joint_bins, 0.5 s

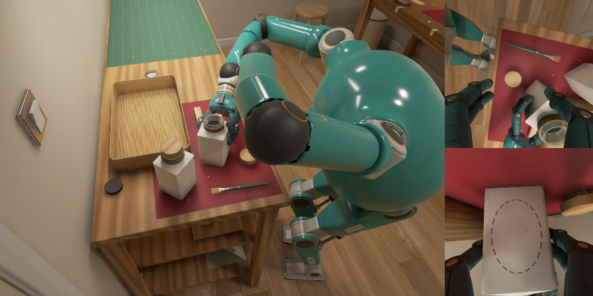R joints 93 66 -71 120 -81 22 70, 457 41 876, 9 88 -47, -99 11 1, 78, tips 0 -50 145, 12 45 146, -12 45 147. L joints 149 66 -94 129 -60 77 117, 352 92 961, -1 0 -100, 88 48 0, 84, tips 0 51 145, 12 -50 147, -12 -51 147. Torso joints 365. Base. Camera 359 691 1542, 8 -67 -74, -99 -12 0

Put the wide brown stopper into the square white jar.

128 128 128 128 128 128 128 128 128 128 128 128 128 128 128 128 128 124 106 111 132 108 103 219 172 128 128 128 128 128 128 128 128 128 128 128 128 128
